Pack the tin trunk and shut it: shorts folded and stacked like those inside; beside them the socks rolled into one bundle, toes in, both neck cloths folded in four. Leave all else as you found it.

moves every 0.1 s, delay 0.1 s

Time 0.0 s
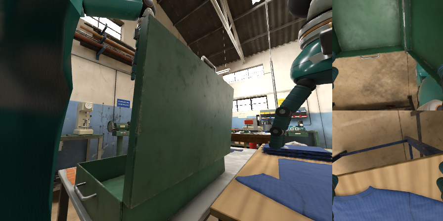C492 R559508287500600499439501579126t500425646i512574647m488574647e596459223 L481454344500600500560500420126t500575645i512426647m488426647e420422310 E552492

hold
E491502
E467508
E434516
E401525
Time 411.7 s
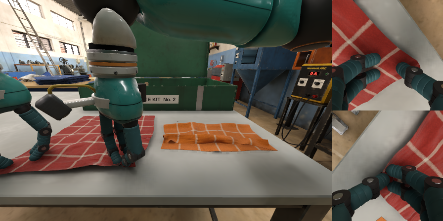C520 R480540291496600504429495570000t500495643i512506645m488505645e556482303 L433539292503600503430505429020t500520646i512483647m488483647e367456258 E500520

Rt500521487i500481490 L497499499i500497500
R499500500m500484491 L497499498t500508500i500495500m500495500
Ri500486493m500486492 L498500498501500499500
L498500498i500495500m500495500
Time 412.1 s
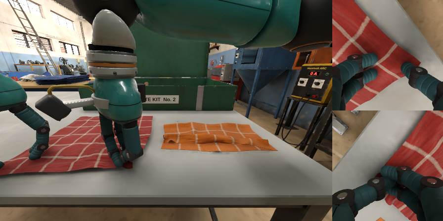C520 R480540291496600504429495570000t500502639i512499642m488499643e556482303 L432539291504600504430506429032t500527646i512478647m488478647e367456256 E500520

L498500498501500499500t500499500
Rt500516490 L498500498t500499500i500496500m500496500
L498500498501500499500
Ri500486493
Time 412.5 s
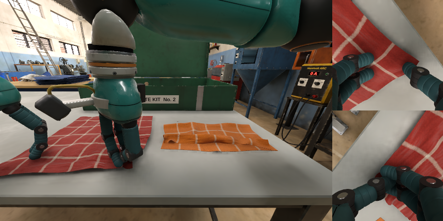C520 R480540291496600504429495570000t500502640i512499643m488499643e556482303 L431538290506600506430508429037t500528646i512474647m488474647e366455253 E500520

Ri500486492m500485492 L500502500t500500499
Rt500516489 L500503500
L500504500
L500505500
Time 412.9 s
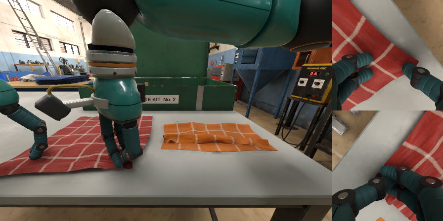C520 R480540291496600504429494570000t500502640i512499643m488499643e555482303 L431539290506600506430509429037t500527645i512473647m488473647e365455253 E500520

L500505500
L500505500t500501501
Lt500502501
hold
Lt500503502
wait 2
L501506501500500500500
Lt500503502
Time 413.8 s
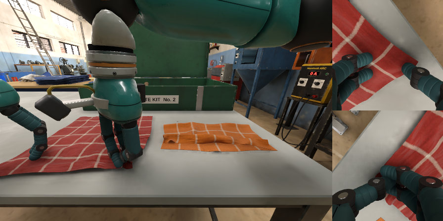C520 R480540291496600504429494570000t500502640i512499643m488499643e555482303 L431539290505600506430508429037t500527645i512473647m488473647e366455253 E500520

Ri500486492 L500506501500500500500t500504502
L500506500t500501501i500501499m500501499
L500506501500500499500i500501500
L501506501t500499500i500502499m500502499
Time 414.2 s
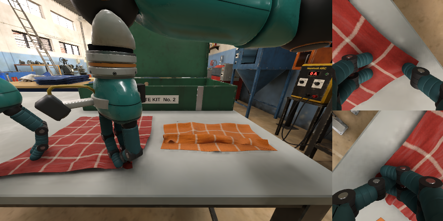C520 R480540291496600504429494570000t500502640i512499643m488499643e555482303 L431539290504600505430506429037t500527645i512473647m488473647e366455255 E500520

L501506502t500493499i500506499m500506499
L502506502t500486496i500511497m500511497
L502505502t500477492i500517495m500517495
L502504502502500498500t500481493i500516495m500516495
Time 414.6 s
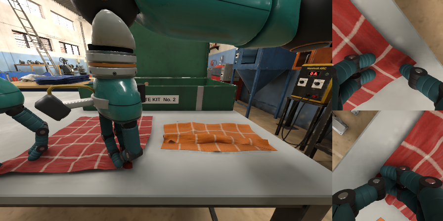C520 R480540291496600504429494570000t500502640i512499643m488499643e555482303 L431540291504600504430506429025t500521643i512479645m488479645e366456255 E500520

L502502502t500487496i500512497m500512497
L502501502t500498501i500504500m500504500
Lt500506505i500498503m500498503
L501500501t500508505i500496503m500496503
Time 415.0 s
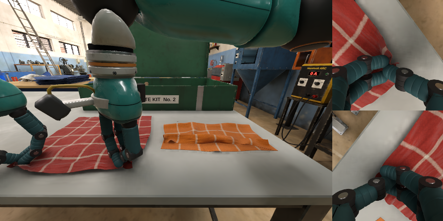C520 R480540291496600504429494570000t500502640i512499643m488499643e556482303 L432541291506600506430508429000t500503638i512494641m488494641e366456256 E500520

Lt500507505i500495504m500495504
Lt500506504
Lt500506503i500496502
Lt500505503
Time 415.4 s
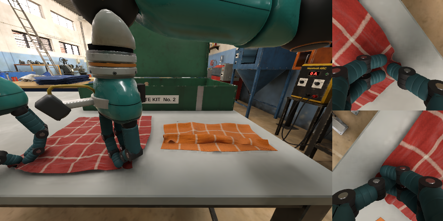C520 R480540291496600504429494570000t500502640i512499643m488499643e555482303 L432540292506600506430509429000t500508642i512491644m488490645e366456256 E500520

Lt500504502i500498501m500500501
Lt500500501i500502500m500502500
Lt500496499i500505499m500506498
hold
L500503500t500494498i500506498m500506498
Lt500490496i500509497m500509497
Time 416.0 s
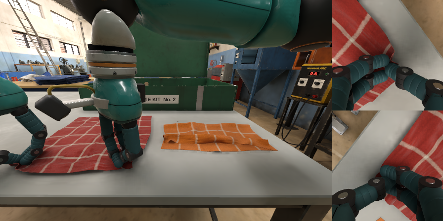C520 R480540291496600504429495570000t500502640i512499643m488499643e555482303 L432540292506600506430509429000t500505641i512494644m488494644e366456256 E500520

L500502500
L500501500t500490495i500509496m500509496
Lt500483490i500515493m500514493
L500501501t500483489i500516492m500515492
Lt500483489
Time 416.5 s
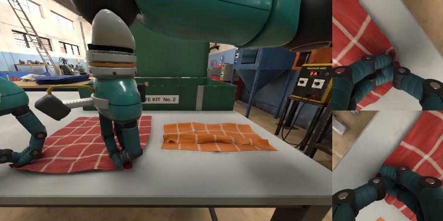C520 R480540291496600504429494570000t500502640i512499643m488499643e556482303 L433540292506600506430508429000t500501640i512497643m488498643e366456256 E500520

L500501500t500483489i500515492m500515492
hold
hold
L500501500i500515492
hold
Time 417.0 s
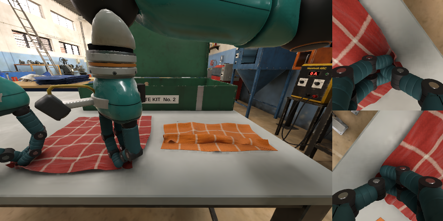C520 R480540291496600504429494570000t500502640i512499643m488499643e555482303 L433540292506600506430508429000t500500640i512498643m488499643e366456256 E500520

hold
R500497501500501499500 L500498500
R500494501 L500495501499499501500
R500491502499502499500 L500491502499498501500
R500489502498503499500t500517489 L500488502498497501500i500516492
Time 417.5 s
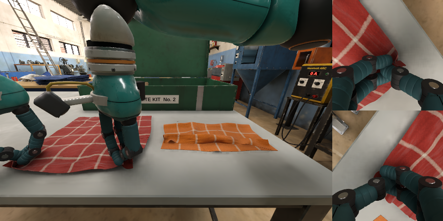C520 R480539292497600504430495571000t500502640i512499643m488499643e555481303 L433539292505600506430508429000t500500640i512498643m488499643e367456256 E500520

R500487502499503499500 L500486502498497501500
R500487502499503499500 L500487502499497501500
R500490502499503499500i500486492m500484491 L500490501499497501500t500483489m500515492
R500493501 L500492501499498501500
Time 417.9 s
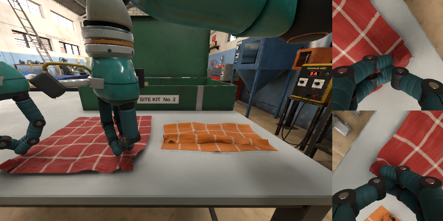C520 R480534293498600502433497574000t500502640i512499643m488499643e554479304 L433534293504600504433505426000t500500640i512499643m488499643e367455257 E500520

R500496500
Rt500513492i500489495m500488494 Lt500487492i500512494m500511494
Rt500507496i500495498m500493497 Lt500493496i500507497m500506497
Rt500501499i500499500m500498499 Lt500499499i500502499m500502499
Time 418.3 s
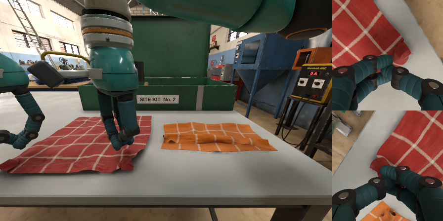C520 R480532293499600502434498575000t500501641i512499644m488500644e554477304 L432532293503600503435504424000t500501641i512498644m488498644e367454257 E500520

Rt500499500i500501500m500499500 Lt500501500i500501500m500500501
Rt500496501i500504501m500503501 L500500499t500503501i500498501m500497501
R500501499500499500500t500488503i500510503m500509503 L500500498500501500500t500509503i500492502m500492502
Rt500484504i500513504m500513503 L500501497t500512503i500489502m500489502
R499501499500498500500t500484504i500514504m500513503 L500501497500502500500t500513503i500488502m500488502
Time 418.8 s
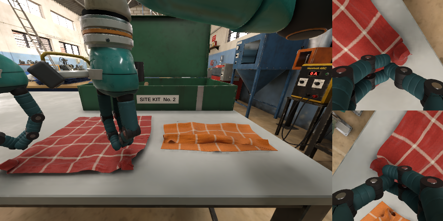C520 R480532293499600502433498575000t500498641i512503645m488503645e554478304 L433532293503600503434504425000t500507643i512493646m488494645e367454257 E500520

R499501498t500488502i500511501m500510501 L500501497i500493501
R499501498500499500500t500493501i500507500m500507500 L500501497500502500500t500506501i500494501m500494501
R499501499500499500500 L499501496i500497500
R499501499500498500500t500495501i500505500m500505500 L499501496500502500500t500505500i500495500m500495500
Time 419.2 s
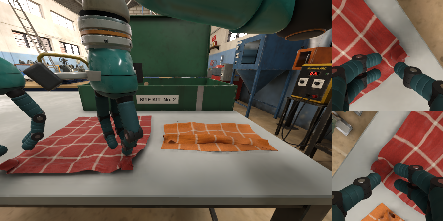C520 R479532292499600502432498573018t500482645i512517647m488517647e554478304 L432532291503600503432504427017t500518645i512484647m488483647e367454256 E500520

R500501499t500497500 L500501497t500503500
R500501498500498500500t500495500i500505499m500505499 L500501497500501500500t500505500i500495500m500495500
R500502498t500497500 L500501497500501500500t500503500
R499502498500499501500t500496500i500505499m500505499 L499501497500502500500t500504500i500496499m500496499
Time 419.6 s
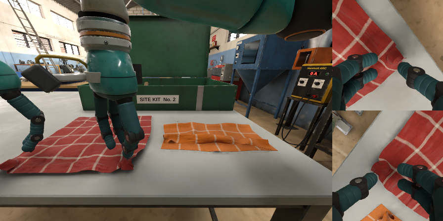C520 R479533292499600502430498571027t500477645i512521647m488521647e554478304 L432533290503600503431504428027t500523645i512479647m488478647e367454255 E500520

R500503499500499500500i500503500m500503500 L499503497t500503500
R501505499500499500500t500495500i500505500m500505500 L499505497t500505501i500495500m500495500
R502507498 L498507497t500504500
R503507498t500496500i500504500m500504500 L498507498t500504500i500496500m500496500
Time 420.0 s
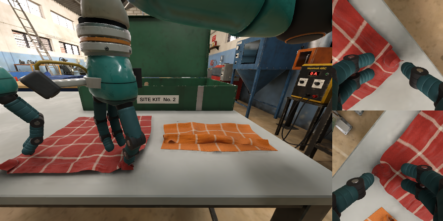C520 R479535291498600502429498570036t500473645i512526646m488526646e554479304 L432534288503600503429504429036t500527646i512474647m488474647e366454254 E500520

R502505499 L498505499
R501504499 L499504499
R500504499 L499504499i500499500
R500505500 L500505500
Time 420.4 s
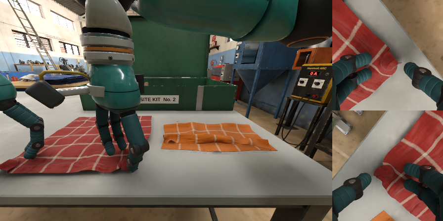C520 R480537290498600502429498570042t500470645i512529646m488529647e554480304 L431536288503600503430504429042t500530645i512472646m488471646e366455254 E500520

R500506500 L500506500
R500507500 L500507500
R500506500 L500506500
R500504500 L500504500500500501500
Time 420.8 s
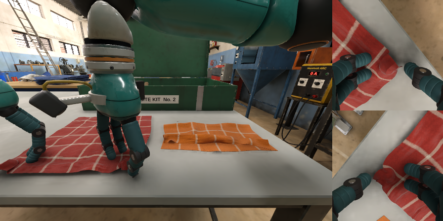C520 R480540290498600502429498570042t500470645i512529646m488529647e555482303 L431539288503600503430504429042t500530645i512471646m488471646e366456255 E500520

R500502500
hold
Rt500500501
hold
Ri500499500m500499500 L500502501t500499500i500501500m500501500
R499502501500500500500t500504499i500496499m500496499 L501502501499500500500t500496499i500503499m500503499
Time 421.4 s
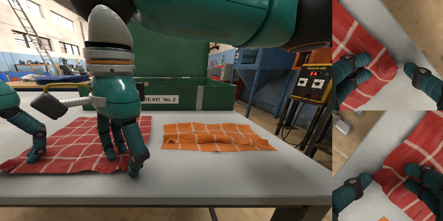C520 R480540290499600501429498570042t500470645i512529646m488529647e555482303 L431539288502600502430503429041t500530645i512471646m488471646e366456256 E500520

R498502502499500499500t500510497i500492498m500492498 L501502502499500501500t500490498i500508499m500508499
R498502503t500519494i500486496m500485496 L502502502t500481494i500515496m500515496
R498501502t500518495i500486497m500486497 L501502502t500481494i500515496m500515496
R498500502501500501500t500522491i500481494m500481494 L501501502t500476490i500520494m500520494
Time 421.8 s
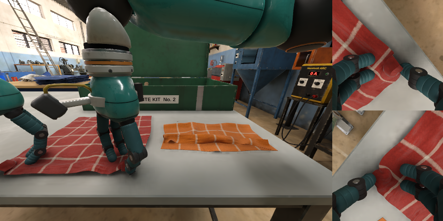C520 R480540291500600500429499570025t500480643i512521645m488521645e554482303 L432540288501600502430502429024t500520643i512479645m488478645e367457257 E500520

R498500502t500517493i500484495m500484495 L502500502t500484494m500515496
R498500503t500510496i500489497m500489497 L503499503500500499500t500491498i500510498m500510498
R498500502t500500502i500497501m500497501 L503500503t500497500i500505499m500505499
R498500502t500496505i500501503m500501503 Lt500502503i500501501m500500501
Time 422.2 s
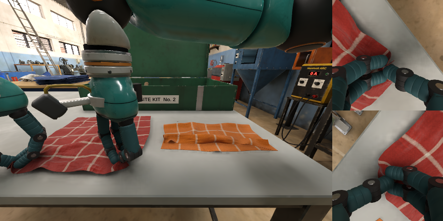C520 R479540292499600501429498570000t500499636i512505640m488504640e553483303 L433540289501600501430502429000t500503638i512492642m488493642e367458258 E500520

Rt500493505i500503503m500504503 L501500501t500511506i500494503m500493503
Rt500493505i500503503m500503503 Lt500515507i500490504m500489504
Rt500494504i500503502m500503502 Lt500514505i500490503
Rt500496503i500503502m500503502 Li500491502m500493502
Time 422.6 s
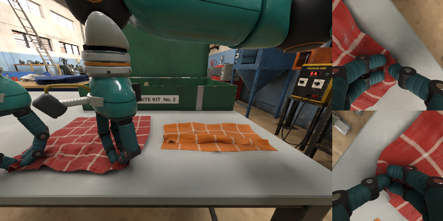C520 R478540292499600501429498570000t500493641i512507644m488507644e553482303 L433540290502600501430502429006t500511643i512489644m488488645e368458259 E500520

Rt500497502 Lt500506502i500493502
Lt500505502m500496502
Lt500505501i500496502m500497501
Lt500505501
Rt500497502 Lt500502500i500498500m500499500
Rt500496502i500503501m500503501 L500503500t500496499i500502499m500503499
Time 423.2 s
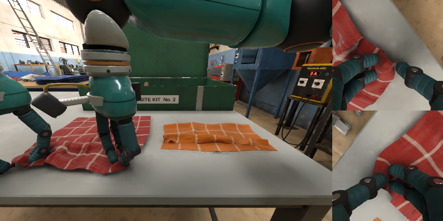C520 R478540292499600501429498570001t500491643i512509646m488509645e553482303 L433539290502600502430503429022t500520645i512482646m488481647e368458259 E500520

L500503500500500500500t500493499i500503499m500505499
R499502501t500495502i500503501m500503501 L501503501t500492498i500504499m500505499
R499503501501500500500t500497502i500501501m500501501 L502503502501500500500t500496499i500502500m500503499
R500503501501500501500t500501500i500498499m500498499 L502503503t500497499i500503500m500503499
R500504500t500504498i500495498m500495498 L502503502501500499500t500499500i500501500m500501500
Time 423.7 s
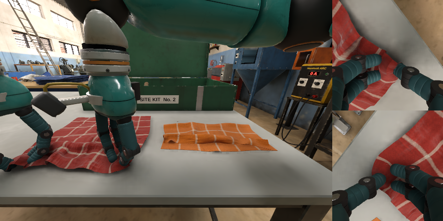C520 R478540292499600502429498570006t500489644i512511646m488512646e553482303 L434540291502600502430503429010t500513644i512485645m488486645e368458259 E500520

L502503502t500498500i500501500m500501500
Lt500498500m500501500
Rt500501501m500499500 L501503501
Lt500498500i500501500m500501500
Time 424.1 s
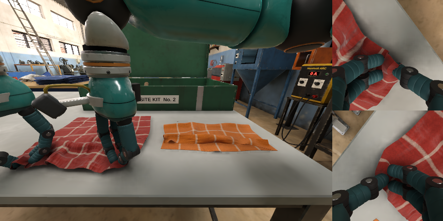C520 R478540292498600502429497570000t500493642i512507645m488507644e553483303 L434540291503600503430504429007t500512643i512488645m488488645e368459260 E500520

Lm500501500
R500502501i500499500m500499500 Lm500501500
Lt500499500m500501500
Rt500500501
Ri500499500m500499500 Li500501501m500501500
hold
Rt500501500i500498500m500498500
Lt500499500m500501500
hold
Ri500498500
Lt500499500
Rt500501500 Lm500501500
Rm500498500 Li500500501
Rt500505498i500496498m500495498 Lt500496498i500503499m500504499
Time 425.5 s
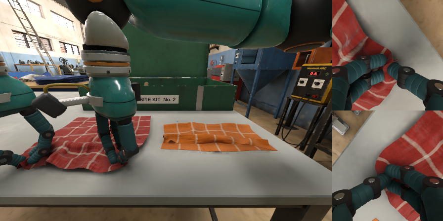C520 R478540293498600502429497570000t500496643i512505645m488505645e553482303 L435540292503600504430505429000t500508643i512491644m488491645e368459260 E500520

Rt500507497i500494498m500494498 Lt500493498i500505499m500505499
Rt500507497m500494498 Lt500494498m500505499
Ri500495498 Lt500494498i500504499
R500501500t500506497i500495498m500495498 L499501500t500493497i500505498m500506498
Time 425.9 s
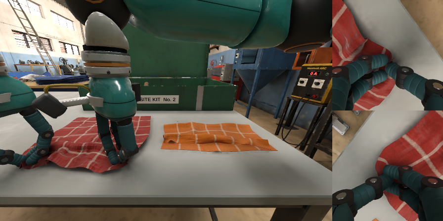C520 R478540293498600502429497570000t500498642i512502644m488503644e553483303 L435540292503600504430505429000t500506643i512492644m488493645e368459260 E500520

R500499500500501500500 L499499500
R501495500 L500496500
R501492500500501500500m500495498 L500492501500499500500
R501490500 L499490501
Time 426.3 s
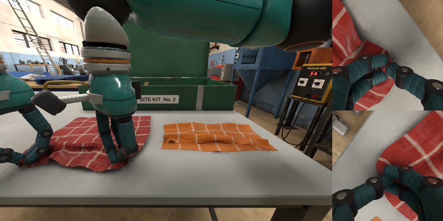C520 R478539293498600502430497571000t500499642i512503645m488502644e553482303 L435539291503600503430504429000t500506643i512492644m488493645e368458259 E500520

R500490500499501499500 L499490501499499500500
R500490501 L499490501499498500500
R500490501499501500500i500494498 L499490502
R501492501500501500500 L499492502
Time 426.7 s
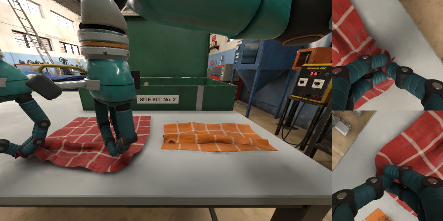C520 R478535293499600501431498572000t500499642i512503645m488502645e553480304 L434534292503600503431504427000t500506643i512492644m488493645e368456258 E500520

R501493500500501500500 L500493501500499500500
Ri500494497
Rt500503499i500497498m500497499
R500500500t500496502i500502501m500502501 L500500500
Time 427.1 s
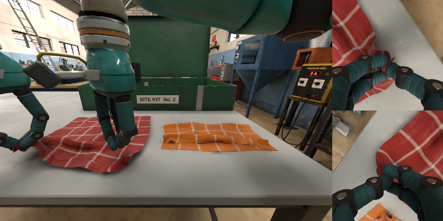C520 R478532293498600501431498573000t500497643i512503646m488503645e553478304 L434532293503600503432504427000t500506643i512492644m488493645e368455258 E500520

Rm500503501
hold
Rt500493503i500506502m500506502
Rt500477508i500515505m500515505
Rt500452508i500538507m500539507
Rt500443502i500558502m500559502
Rt500455496m500547498
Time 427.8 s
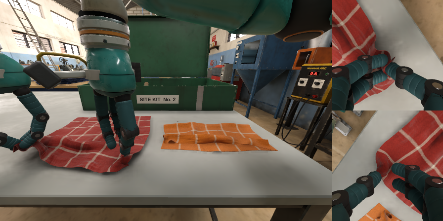C520 R478532293498600501431498573029t500474651i512520651m488520651e553478304 L434532293503600503432504427000t500506643i512492644m488493645e368455258 E500520

Rt500473494i500530495m500529496
Rt500485495i500517494m500517494
Rt500493498m500510497
Rt500495498m500506497
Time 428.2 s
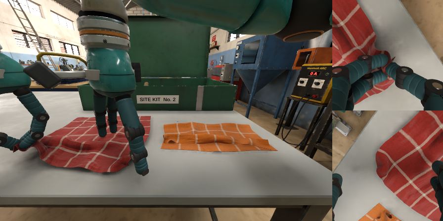C520 R478532293498600501431498573123t500428647i512568649m488568649e553478304 L434532293503600503432504427000t500506643i512492644m488493645e368455258 E500520

Rt500501500i500501499m500501499
Rt500505502i500497501m500496501
R499501500t500504500i500497500m500497500
Rt500503501i500498501m500498501
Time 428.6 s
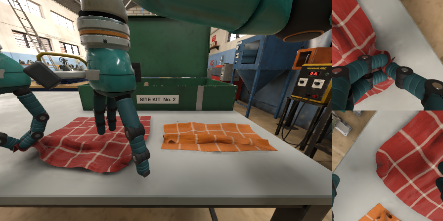C520 R478532293498600501431498573126t500428647i512572647m488572647e553478304 L434532293503600503432504427000t500506643i512492644m488493645e368455258 E500520

R500501499t500498499i500501499m500501499
R500501499t500501500i500501500m500501500
Rt500504501i500497501m500497501
R500501500t500503499i500496499m500496499
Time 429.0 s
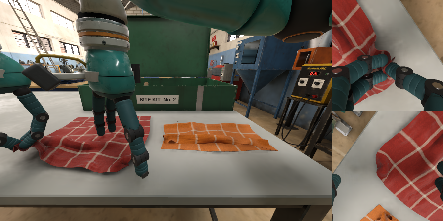C520 R478533293498600501431498573125t500429646i512571647m488571647e553479304 L434532293503600503432504427000t500506643i512492644m488493645e368455258 E500520

R500502500t500502499i500491499m500491499
Rt500502499i500498499m500498499
R499501500500499500500t500508499i500496499m500497499
Rt500503500i500495500m500496500
